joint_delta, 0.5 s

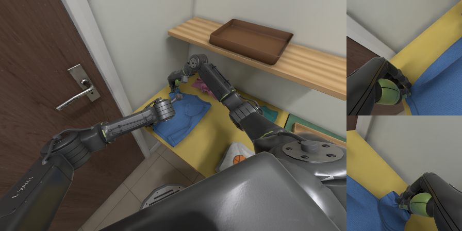R joints 43 32 -25 74 59 -72 -29, 597 -251 67, 1 0 -100, 76 65 1, 0, tips 15 46 125, 22 53 126, 2 49 126, -13 47 121, -28 49 109. L joints 62 -2 -87 85 27 -104 108, 455 -76 40, -1 0 -100, -90 -43 1, 0, tips 14 -40 125, 21 -54 126, 3 -52 126, -12 -47 122, -28 -49 109. Torso joints 368. Base. Head -23 54. Camera 91 -30 587, 54 -23 -81, -39 -92 0

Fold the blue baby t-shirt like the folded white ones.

R443555530610504479570500t505535482i498479491m503490494r500501501l500500500 L498494500509499487507500t502481494i499510496m501507497r500500500l500500500 B500500500 E500500
